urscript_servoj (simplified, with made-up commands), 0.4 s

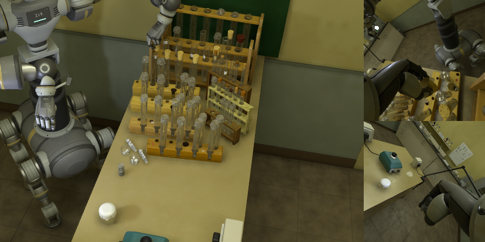R joints 101 41 -96 114 -128 95 -82, 570 -150 331, 4 -7 -100, 90 -43 7, 0, tips 18 37 67, 15 39 104, 5 36 63, -9 34 55, -19 32 51. L joints 121 111 -110 118 112 -91 -72, 298 429 298, -5 15 -99, -10 98 15, 19, tips 13 -23 104, 20 -55 105, 5 -54 105, -8 -36 47, -18 -35 43. Torso joints 282. Camera 1750 -446 1501, -58 41 -70, 55 83 3
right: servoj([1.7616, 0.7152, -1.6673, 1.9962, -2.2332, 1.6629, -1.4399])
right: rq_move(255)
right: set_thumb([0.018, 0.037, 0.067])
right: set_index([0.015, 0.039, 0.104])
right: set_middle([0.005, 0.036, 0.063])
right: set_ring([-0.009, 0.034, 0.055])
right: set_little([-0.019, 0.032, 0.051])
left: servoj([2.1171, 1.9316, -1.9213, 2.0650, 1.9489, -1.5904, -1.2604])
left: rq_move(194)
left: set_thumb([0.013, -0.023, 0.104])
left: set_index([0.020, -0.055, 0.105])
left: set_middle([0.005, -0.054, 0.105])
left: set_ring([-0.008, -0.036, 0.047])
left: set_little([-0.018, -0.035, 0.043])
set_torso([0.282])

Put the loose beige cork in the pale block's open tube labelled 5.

right: servoj([1.7612, 0.7144, -1.6674, 1.9950, -2.2335, 1.6623, -1.4403])
right: set_index([0.014, 0.040, 0.105])
right: set_middle([0.005, 0.036, 0.062])
right: set_ring([-0.008, 0.033, 0.056])
right: set_little([-0.019, 0.033, 0.051])
left: servoj([2.0989, 1.9929, -1.9014, 2.1233, 1.9407, -1.6691, -1.3441])
left: rq_move(240)
left: set_thumb([0.014, -0.037, 0.101])
left: set_index([0.019, -0.048, 0.103])
left: set_middle([0.005, -0.047, 0.103])
left: set_ring([-0.009, -0.036, 0.046])
